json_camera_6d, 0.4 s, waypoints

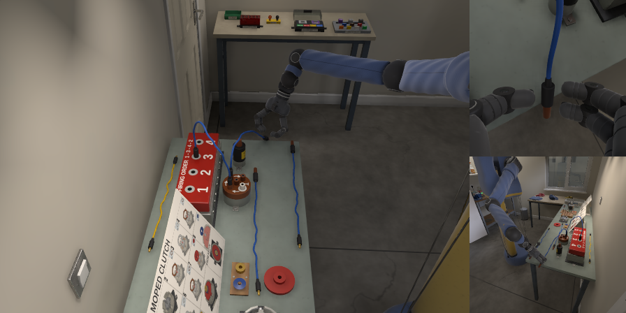R 148 -106 1840, -35 87 35, -83 -46 33, 31, tips 0 -27 159, 15 26 160, -15 26 160. Base. Camera 1193, -1 -75 -66
{"arm": {"position": [0.148, -0.106, 1.840], "rotation": [-0.444, 0.177, -0.878, -0.827, -0.459, 0.325], "gripper": 0.031, "thumb": [0.000, -0.027, 0.159], "index": [0.015, 0.026, 0.160], "middle": [-0.015, 0.026, 0.160]}, "base": [0.000, 0.000, 0.000]}

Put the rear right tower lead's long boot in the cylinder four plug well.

{"arm": {"position": [0.142, -0.088, 1.853], "rotation": [-0.386, 0.078, -0.919, -0.842, -0.436, 0.317], "gripper": 0.032, "thumb": [0.000, -0.028, 0.158], "index": [0.015, 0.026, 0.159], "middle": [-0.015, 0.026, 0.159]}, "base": [0.000, 0.000, 0.001]}
